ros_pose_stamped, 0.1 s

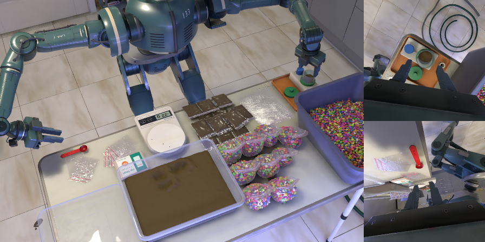R 298 -521 108, 2 80 -59, -100 3 0, 27. L 371 497 119, -9 24 -97, 94 33 -1, 62. Base. Camera 1314 -442 1233, -61 24 -76, 39 92 -2
right_pose: {position: {x: 0.2976, y: -0.5210, z: 0.1077}, orientation: {x: -0.624, y: 0.639, z: 0.313, w: 0.324}}
right_gripper: {position: 0.0266}
left_pose: {position: {x: 0.3714, y: 0.4967, z: 0.1187}, orientation: {x: -0.575, y: -0.808, z: -0.072, w: 0.109}}
left_gripper: {position: 0.0620}
base: {forward: 0.0000, left: 0.0000, turn_left: 0.000}

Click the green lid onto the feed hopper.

right_pose: {position: {x: 0.2978, y: -0.5210, z: 0.1074}, orientation: {x: -0.624, y: 0.639, z: 0.313, w: 0.324}}
left_pose: {position: {x: 0.3726, y: 0.4674, z: 0.1189}, orientation: {x: -0.604, y: -0.794, z: -0.039, w: 0.064}}
base: {forward: 0.0000, left: 0.0001, turn_left: 0.000}
